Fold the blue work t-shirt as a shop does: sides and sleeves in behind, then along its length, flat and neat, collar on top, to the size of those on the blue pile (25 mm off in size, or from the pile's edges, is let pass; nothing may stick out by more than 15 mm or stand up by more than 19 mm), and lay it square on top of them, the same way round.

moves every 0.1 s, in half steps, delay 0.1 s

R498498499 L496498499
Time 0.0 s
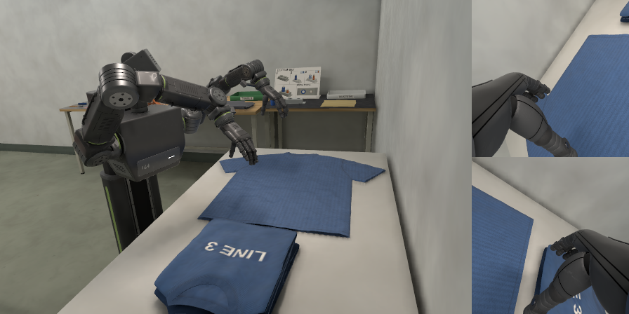C520 R500588495500600500576500435081t513490603i518589604m503590605r489590602l476588586e422522468 L533574578500600500424500565081t513510603i518411604m503410605r489410602l476412586e475554652

B497501505
B491502518
R495498503 B482503535
B473504551
B467505563
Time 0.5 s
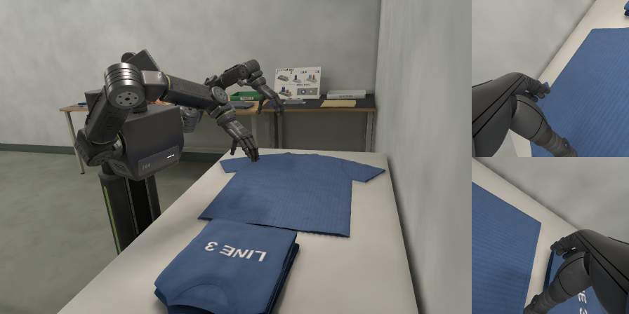C520 R501588505499600500580501440081t513490603i518589604m503590605r489590602l476588586e423522472 L529574590500600500420500560081t513510603i518411604m503410605r489410602l476412586e468554658

B464506570
L498498499 B463506571
B465505566
B471504556
B479503542
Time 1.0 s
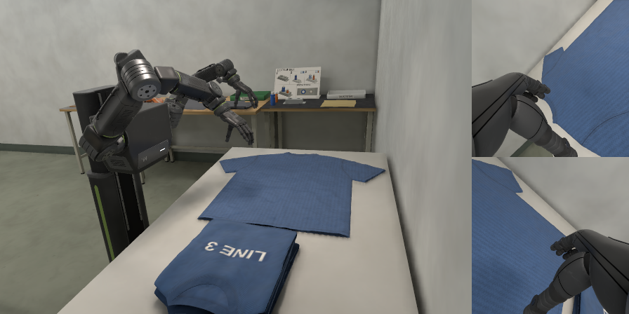C520 R496588547500600500593500463081t513490603i518589604m503590605r489590602l476588586e430522497 L501574636500600500407500538081t513510603i518411604m503410605r489410602l476412586e424554688

B487503525
hold
hold
hold
hold
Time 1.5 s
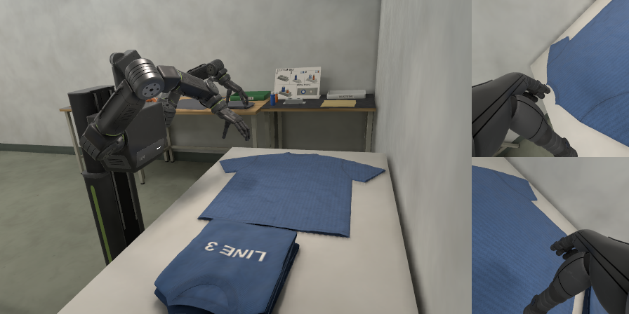C520 R495588554500600500594500467081t513490603i518589604m503590605r489590602l476588586e431522501 L496574643500600500406500533081t513510603i518411604m503410605r489410602l476412586e416554692

hold
hold
hold
hold
hold
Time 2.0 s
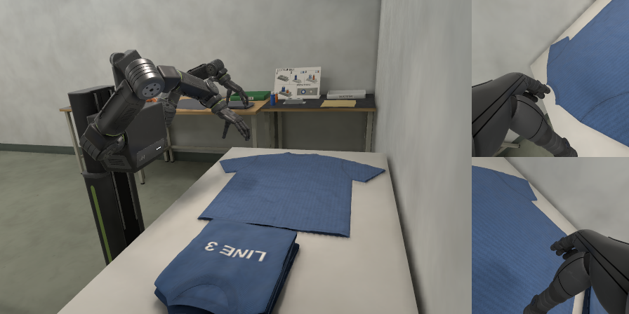C520 R495588554500600500594500467081t513490603i518589604m503590605r489590602l476588586e431522501 L496574643500600500406500533081t513510603i518411604m503410605r489410602l476412586e416554692

R496492499e501494503 L496492499e500494500
R496478499e501482503 L496478499e500482500
R496462499e501464503 L496462499e500464500
R498446499e500450500 L498444499e502450501
R498432499e500442500 L498430499e506442500
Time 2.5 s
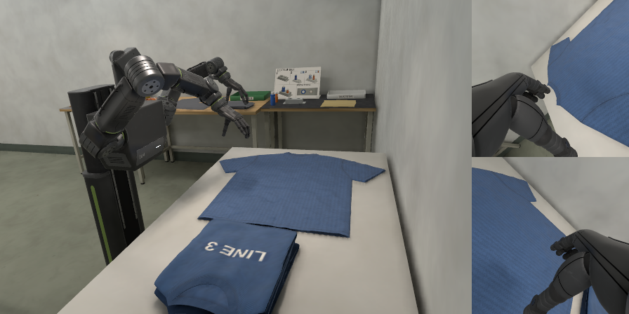C520 R495585554500600500594500467081t513490603i518589604m503590605r489590602l476588586e431520501 L496571643500600500406500533081t513510603i518411604m503410605r489410602l476412586e416552692

R498428499e500440500 L498428499e506440500
R496432499e500440500 L497432497e504440499
R497438497e499440502 L496438499e502442501
R497438497e499442502 L496438499e502442501
R499440497e501444503 L496440499e502444501
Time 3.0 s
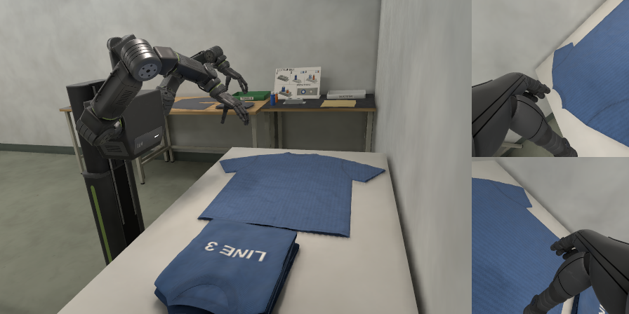C520 R495571554500600500594500467081t513490603i518589604m503590605r489590602l476588586e430506501 L496557643500600500406500533081t513510603i518411604m503410605r489410602l476412586e416538692

R498444499e501444503 L498442499e500444500
R498446499e503446503 L498444499e500444500
R496444499e502446501 L498444499e500444500
R496444499e502446501 L496444499e500444500
R496450499e504446501 L497450497e497444501
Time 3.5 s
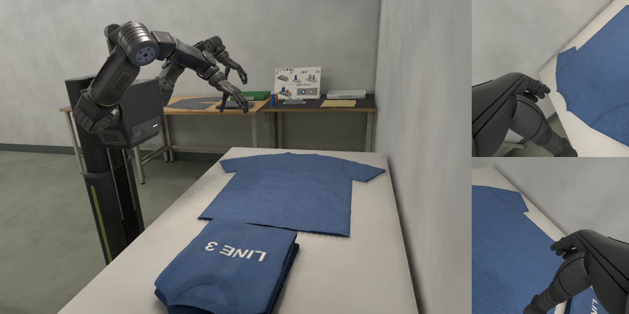C520 R495561554500600500594500467081t513490603i518589604m503590605r489590602l476588586e430497501 L496547643500600500406500533081t513510603i518411604m503410605r489410602l476412586e416529692

R496466499e505458504 L497464497e496454501
hold
hold
hold
hold
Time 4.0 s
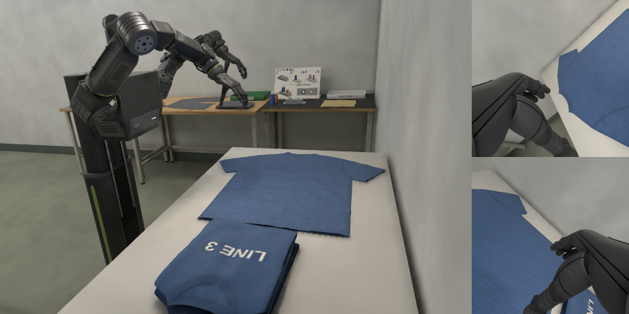C520 R495556554500600500594500467081t513490603i518589604m503590605r489590602l476588586e431490501 L496542643500600500406500533081t513510603i518411604m503410605r489410602l476412586e416521692

R492504485t500502501i500498501m500497500r500497500l500498501 L499510497t500498501i500502501m500503500r500503500l500502501e494490498
R488512471t500508501i500492501m500492500r500492500l500494503 L503524497t500492501i500508501m500508500r500508500l500506503e489480494
R483522455t500511501i500488501m500488500r500488500l500492504 L505540497t500489501i500512501m500512500r500512500l500508504e489482494
R480530445t500512500i500488500m500488500r500488500 L508550496t500488500i500512500m500512500r500512500e492490498
R476538438t500512500i500489500m500488500r500488500l501494503 L508558494t500488500i500511500m500512500r500512500l500506503
R475542433t500505500i500501500m500496500r500494500l501493502 L510566495t500495500i500500499m500504500r500506500l501507502
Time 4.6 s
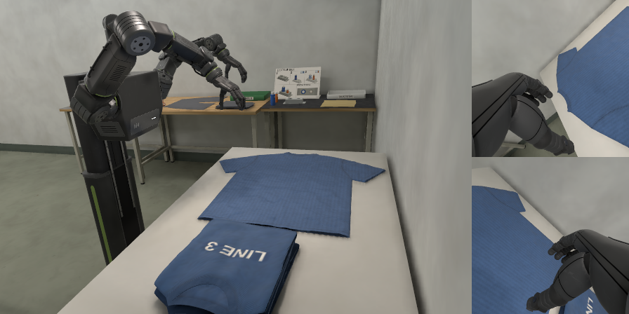C520 R493559547500600500594500467061t513502604i518575605m503576605r490576602l476580590e429490495 L497548643500600500406500533061t513498604i518425605m503424605r490424602l476420590e414519691

R473550428t500511500i500495500m500496500r500494500l500491502 L508574494t500489500i500506500m500504500r500507500l501509502
R469554425t500503500i500498500r500498500l500496501 L506580494t500497500i500502500r500502500l500504501
R467560420t500503500m500495500r500497500l500497500 L503586490t500499500i500502500r500503500l500503500
R465566419t500501500m500499500 L501592490t501487498i500507499m500505499
R465572419t501514498i500493499m500497499 L497596489t500499500i500502500m500502500l500501500
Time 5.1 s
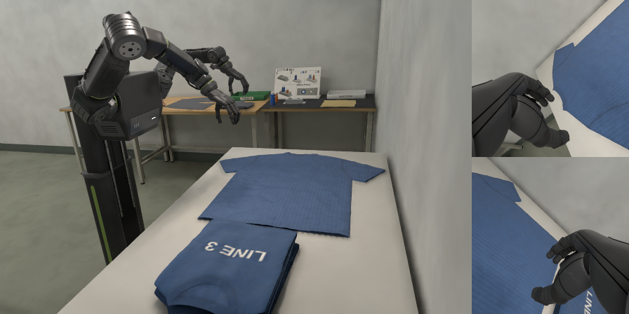C520 R488568535500600500594500467047t513511605i518571606m503570605r490570602l477572592e426493485 L499562642500600500406500533048t513490605i518430605m503429605r490431602l477428592e415519691

R464576421t500501500i500499500m500498500 L494600487t500493499i500504500m500503500l500501500
R463580425t500503500i500498500m500497500e490554434 L490604486t499506501i500499501m500500501
R463584427t499493500m500500501e490576421 L487606483
R463588431t500495500e490592419 L481606481i500499500
R464592436m500501500e488602420 L477606480t500502500
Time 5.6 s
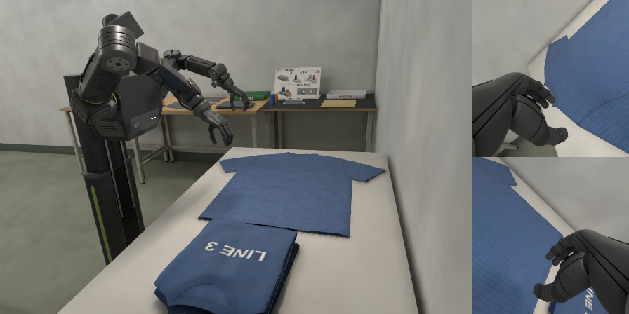C520 R481585519500600500594500467041t513514604i518568605m503567605r490568602l477570592e423505469 L499584639500600500406500533043t512488605i518433606m503432606r490432602l477431592e419521691

R466594441e487604431 L471604480
R467596447e485594443 L466604481
R467594452e481596448 L462600480
R467594458e481592456 L462598480
R470590463e479592462 L461592479
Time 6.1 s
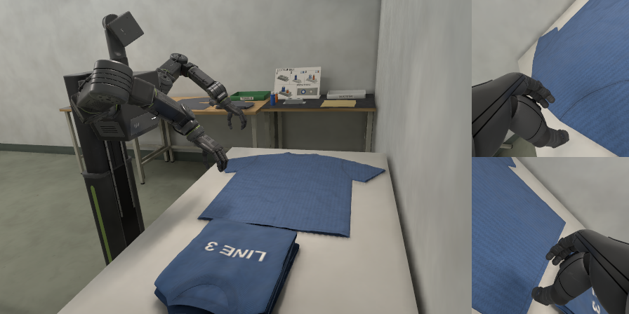C520 R476602509500600500594500467044t513511604i518567605m503568605r490568602l477570592e420520459 L494603636500600500406500533044t512489605i518433605m503432606r490432602l477431592e423526692

R472590468e479588468 L459588476
R475584473e482580477 L459580478
R477580480e481578479 L460574481
R478572484 L461568483
R481566488e484562491 L463562484
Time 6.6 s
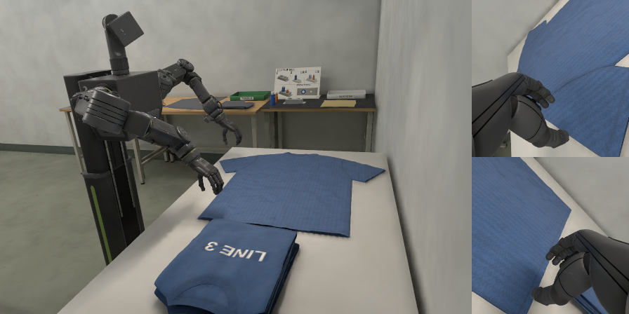C520 R471619503500600500594500467044t513511604i518567605m503568605r490568602l477570592e417537453 L486620632500600500406500533044t512489605i518433605m503432606r490432602l477431592e429534692

R483558488 L467552485
R486548491 L471544486
R489532494 L478528491
L487516496
hold
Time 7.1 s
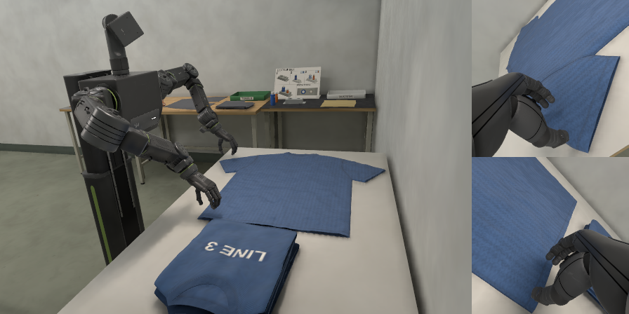C520 R468631501500600500594500467044t513511604i518567605m503568605r490568602l477570592e414547451 L480631629500600500406500533044t512489605i518433605m503432606r490432602l477431592e434540691

hold
R498500499
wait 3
R498498499
L496496499
hold
hold
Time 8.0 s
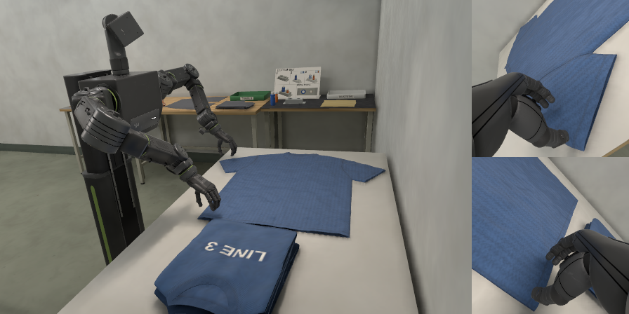C520 R467631501500600500594500467044t513511604i518567605m503568605r490568602l477570592e414547451 L480631629500600500406500534044t512489605i518433605m503432606r490432602l477431592e434540691

hold
hold
R498504499 L498506499
R499510497501500498500e494514498 L498512499
R501518498e492524498 L499520497
R501524496e490534499 L501524498
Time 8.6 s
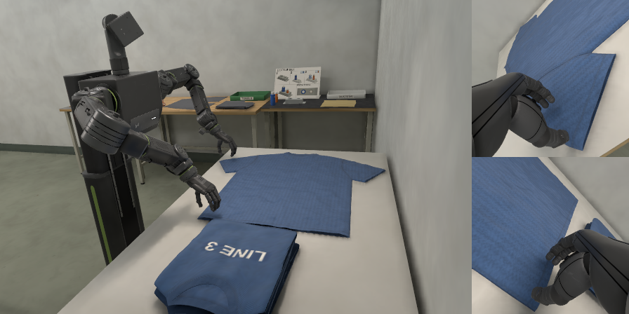C520 R468632500500600500594500467044t513511604i518567605m503568605r490568602l477570592e414548451 L480632629500600500406500533044t512489605i518433605m503432606r490432602l477431592e434540691

R501528496 L501526496
R501528496 L501528498
R501526498 L501524498
R501520498 L501522498501498498500
hold
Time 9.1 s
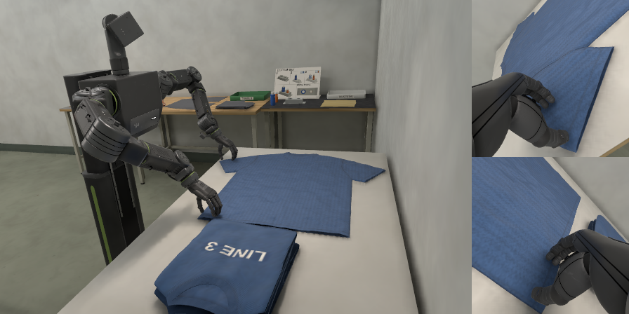C520 R468638500500600500594500467044t513511604i518567605m503568605r490568602l477570592e414554452 L480638629500600500406500533044t512489605i518433605m503432606r490432602l477431592e438544690

R498506499
R498502499
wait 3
R498500499 L498500499
R498502499 L498502499
L498504499
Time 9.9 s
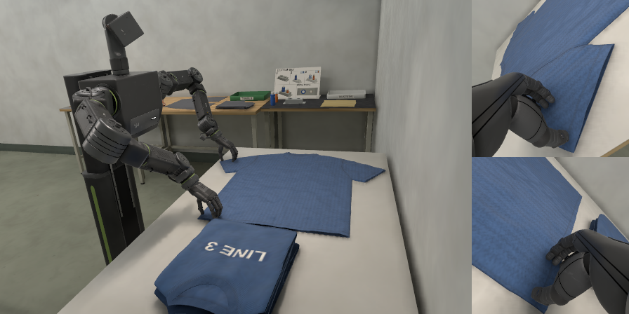C520 R468639500500600500594500467044t513511604i518567605m503568605r490568602l477570592e414554452 L481639629500600500405500533044t512489605i518433605m503432606r490432602l477431592e439545690

R498502499 L497504501
L497504501
R498502499 L497504501
L498504499
R498502499 L498504499m500501499
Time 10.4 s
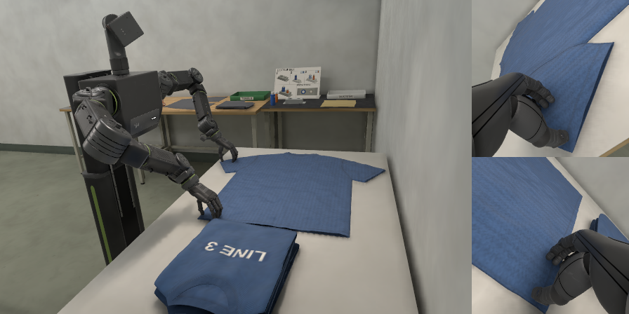C520 R468639500500600500594500467044t513511604i518567605m503568605r490568602l477570592e414555452 L480640629501600500406501533044t512489605i518433605m503432606r490432602l477431592e439545690

hold
R497502501
hold
R498502499
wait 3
Lm500500501
R500502500
Rm500499500 Lt501500499
R499504502 L498504499
Ri500501500
hold
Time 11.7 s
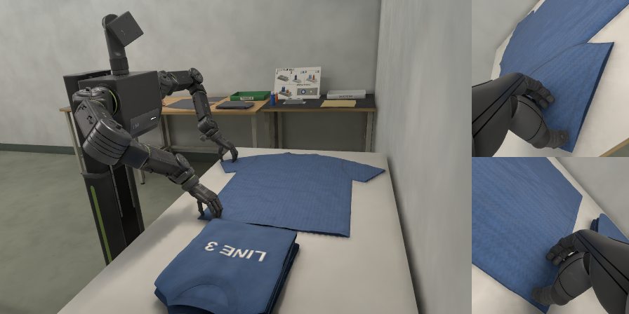C520 R468640500501600500594499467044t513511604i518567605m503567605r490568602l477570592e414555452 L481640629501600500406501533044t513489604i518433605m504432605r490432602l477431592e439546689

hold
Lt500500501m499500500
R498504499 Li500499500
hold
Rm500500501
hold
Lm500500501
hold
Rt499501501
Rt500503500i500498500m500497500r500497500l500498500 Lt500498500i500503500m500503500r500503500l500502500
R500504500t500505500i500495500m500495500r500495500l500495500 L500504500t500495500i500505500m500505500r500505500l500504500
R503504499t500505500r500495500 L503502499r500505500
R505504497t500505500i500495500m500495500r500495500l500496500 L505502497i500505500m500505500r500505500l500504500
